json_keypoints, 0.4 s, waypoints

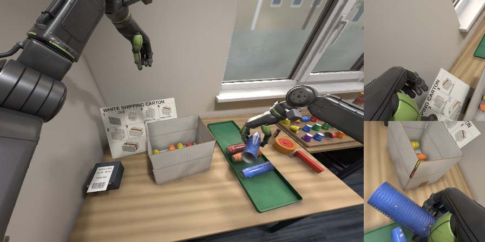R 429 -337 235, -24 -9 -97, 61 77 -22, 43, tips 15 18 124, 21 75 125, 4 76 125, -12 73 121, -28 74 109. L 619 93 503, -5 1 -100, -93 35 5, 46, tips 15 -16 124, 21 -77 125, 4 -77 125, -13 -78 122, -27 -80 109. Base. Head -5 38. Camera 109 -10 618, 79 -6 -61, -8 -100 0
{"right": {"points": [457.7, -326.7, 351.3, 410.2, -361.2, 242.0, 448.3, -313.1, 228.4], "thumb": [14.8, 17.6, 124.1], "index": [21.2, 75.3, 125.3], "middle": [3.7, 75.5, 125.3], "ring": [-12.1, 73.3, 121.2], "little": [-27.9, 73.9, 109.3]}, "left": {"points": [624.6, 91.5, 623.3, 588.5, 104.7, 505.0, 649.8, 81.4, 501.9], "thumb": [15.2, -16.5, 124.4], "index": [20.9, -77.0, 125.2], "middle": [3.8, -77.3, 125.0], "ring": [-12.8, -78.3, 121.6], "little": [-27.2, -80.2, 109.4]}, "base": [0.0, 0.0, 0.000], "head": [-0.082, 0.659]}

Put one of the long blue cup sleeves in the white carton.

{"right": {"points": [499.4, -235.2, 383.4, 474.3, -276.8, 271.1, 490.5, -232.6, 261.4], "thumb": [15.5, 26.9, 123.0], "index": [21.0, 69.6, 124.4], "middle": [3.7, 73.6, 124.9], "ring": [-12.3, 71.7, 121.1], "little": [-27.9, 73.8, 109.3]}, "left": {"points": [624.9, 91.7, 623.2, 588.7, 104.9, 504.9, 650.2, 81.5, 501.7], "thumb": [15.4, -16.3, 124.4], "index": [20.9, -77.6, 125.5], "middle": [3.9, -76.9, 125.7], "ring": [-12.8, -78.1, 121.5], "little": [-27.3, -80.1, 109.5]}, "base": [0.1, 0.0, 0.000], "head": [-0.083, 0.659]}
